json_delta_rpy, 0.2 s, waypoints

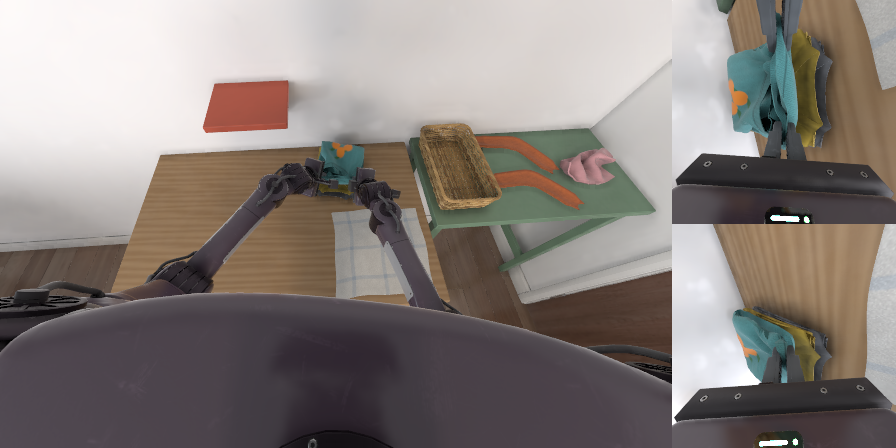R 636 -8 74, 71 25 -66, -68 2 -73, 7. L 640 109 79, 65 -21 -73, -70 19 -69, 7. Base. Camera 120 8 728, 46 5 -88, 10 -99 0

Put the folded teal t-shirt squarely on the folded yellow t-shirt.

{"right": {"position": {"x": -0.1, "y": 0.0, "z": 0.3}, "grip": 0.05}, "left": {"position": {"x": 0.0, "y": 0.6, "z": 0.5}}, "base": {"forward": 0.0, "left": 0.1, "turn_left": 0.0}}
